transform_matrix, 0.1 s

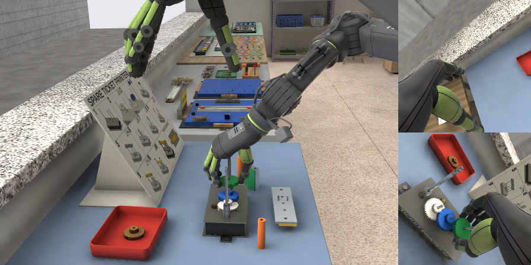R 497 -305 77, 4 -23 -97, 99 15 0, 36, tips 15 21 124, 22 71 125, 4 72 125, -12 67 122, -27 68 110. L 551 66 410, 0 0 -100, -100 0 0, 96, tips 15 12 123, 21 -106 124, 4 -106 125, -13 -107 122, -28 -104 102. Base. Camera 503 619 513, 6 -94 -33, -100 -5 -3
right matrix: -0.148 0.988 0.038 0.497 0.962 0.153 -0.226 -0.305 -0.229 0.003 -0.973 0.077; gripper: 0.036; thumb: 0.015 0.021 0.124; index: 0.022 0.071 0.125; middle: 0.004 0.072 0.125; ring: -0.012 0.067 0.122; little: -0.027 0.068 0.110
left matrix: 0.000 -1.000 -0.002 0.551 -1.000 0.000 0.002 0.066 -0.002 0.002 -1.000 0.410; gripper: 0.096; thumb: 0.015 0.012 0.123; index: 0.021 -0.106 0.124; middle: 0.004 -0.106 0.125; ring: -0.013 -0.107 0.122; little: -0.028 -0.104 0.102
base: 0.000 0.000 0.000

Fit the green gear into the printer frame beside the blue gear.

right matrix: -0.148 0.988 0.039 0.497 0.962 0.153 -0.226 -0.305 -0.229 0.004 -0.973 0.066; gripper: 0.021; thumb: 0.016 0.033 0.122; index: 0.021 0.063 0.124; middle: 0.004 0.067 0.123
left matrix: 0.000 -1.000 -0.003 0.551 -1.000 0.000 0.001 0.066 -0.001 0.003 -1.000 0.410
